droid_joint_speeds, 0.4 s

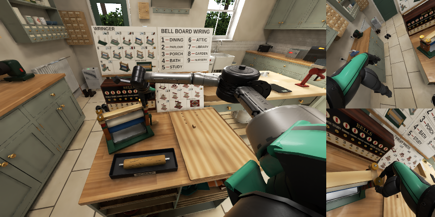R joints 96 42 -95 93 -124 86 -91, 580 -209 233, 1 0 -100, 81 -59 1, 12, tips 14 28 124, 15 65 125, 7 45 63, -10 43 56, -22 42 51. L joints 7 120 24 105 113 -74 26, 419 338 505, 0 0 -100, -100 0 0, 96, tips 15 12 123, 21 -106 124, 4 -106 125, -13 -107 122, -28 -104 102. Torso joints 361. Base. Head -29 35. Camera 89 -43 574, 70 -40 -59, -49 -87 1

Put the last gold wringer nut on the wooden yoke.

[-0.01, 0.00, 0.00, 0.00, -0.01, -0.01, 0.01, 0.84, -0.008, -0.045, 0.010, -0.004, 0.037, 0.008, 0.000, 0.000, 0.000, 0.000, 0.000, 0.000, 0.000, 0.000, 0.000, 0.00, 0.00, 0.00, 0.00, 0.00, 0.00, 0.00, 0.00, 0.000, 0.000, 0.000, 0.000, 0.000, 0.000, 0.000, 0.000, 0.000, 0.000, 0.000, 0.000, 0.000, 0.000, 0.000, 0.000, 0.000, 0.000, 0.000, 0.00, 0.00]
